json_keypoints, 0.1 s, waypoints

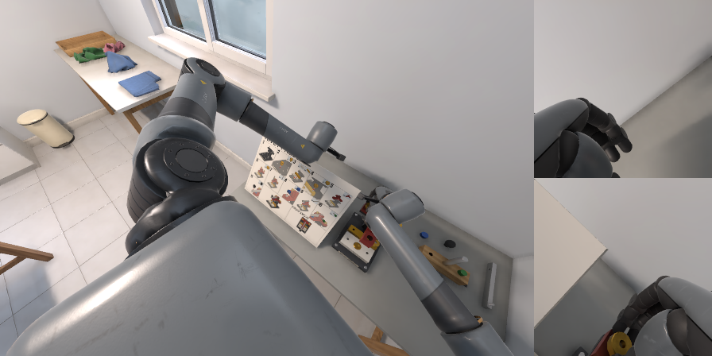R 584 37 928, -1 0 -100, 96 29 -1, 19, tips 15 29 123, 25 66 125, 6 65 124, -13 41 61. L 576 320 976, -7 18 -98, -94 -34 1, 35, tips 16 -21 124, 26 -72 125, 6 -73 125, -13 -40 67. Base. Head 50 55. Camera 96 55 1535, 37 44 -82, 77 -64 0
{"right": {"points": [584.9, 36.9, 1047.8, 564.8, 31.0, 928.0, 602.6, 42.6, 927.6], "thumb": [15.4, 29.3, 123.4], "index": [25.2, 65.9, 124.5], "middle": [5.6, 64.7, 123.7], "ring": [-13.3, 40.7, 60.7]}, "left": {"points": [584.0, 299.2, 1093.7, 550.0, 311.2, 976.1, 601.2, 329.8, 975.8], "thumb": [16.5, -21.5, 123.6], "index": [25.8, -72.4, 124.6], "middle": [5.6, -72.6, 124.7], "ring": [-13.1, -40.3, 66.9]}, "base": [0.0, 0.0, 0.000], "head": [0.877, 0.959]}

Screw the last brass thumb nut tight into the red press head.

{"right": {"points": [584.4, 38.1, 1047.3, 572.6, 37.0, 927.2, 596.8, 38.6, 927.3], "thumb": [17.6, 40.3, 120.4], "index": [25.2, 61.5, 123.3], "middle": [5.6, 61.3, 122.5], "ring": [-13.2, 40.8, 59.1]}, "left": {"points": [585.3, 299.9, 1093.2, 550.2, 311.4, 975.8, 601.8, 330.9, 975.2], "thumb": [16.6, -21.6, 123.7], "index": [26.2, -72.3, 124.6], "middle": [5.6, -72.9, 125.0], "ring": [-13.1, -40.3, 67.0]}, "head": [0.868, 0.959]}
